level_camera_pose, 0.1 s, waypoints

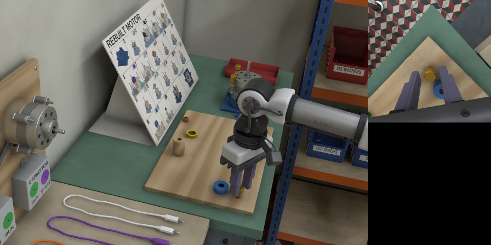R 180 692 869, 0 100 0, -74 0 -67, 30. Camera 737, 4 53 85, 100 -8 0
R545673467500600500426500433030

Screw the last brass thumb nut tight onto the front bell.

hold
